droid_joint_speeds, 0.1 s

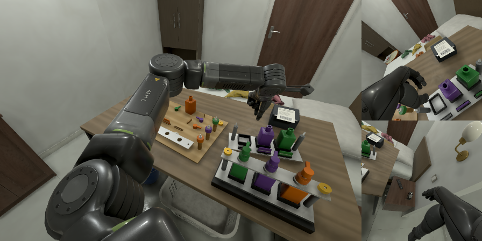R joints 14 119 15 122 107 -67 38, 365 -335 1190, 0 0 -100, 100 0 0, 96, tips 15 -12 123, 21 106 124, 4 106 125, -13 107 122, -28 104 102. L joints 107 43 -107 84 65 -74 79, 614 297 1016, 2 -1 -100, -84 -54 -1, 18, tips 15 -30 125, 24 -64 125, 6 -63 126, -10 -40 66, -21 -39 60. Torso joints 296. Base. Head 54 37. Camera 62 70 1399, 45 65 -62, 81 -59 -3

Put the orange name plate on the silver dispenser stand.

[-0.01, 0.00, 0.00, 0.00, 0.00, 0.00, 0.00, 0.00, 0.000, 0.000, 0.000, 0.000, 0.000, 0.000, 0.000, 0.000, 0.000, 0.000, 0.000, 0.000, 0.000, 0.000, 0.000, 0.07, 0.69, -0.06, 0.46, -0.06, 0.14, -0.35, 0.90, 0.011, -0.103, -0.020, -0.010, 0.043, -0.010, 0.000, 0.047, -0.020, 0.000, 0.000, 0.000, -0.003, 0.001, -0.011, 0.000, 0.000, 0.000, 0.00, 0.00, 0.00]
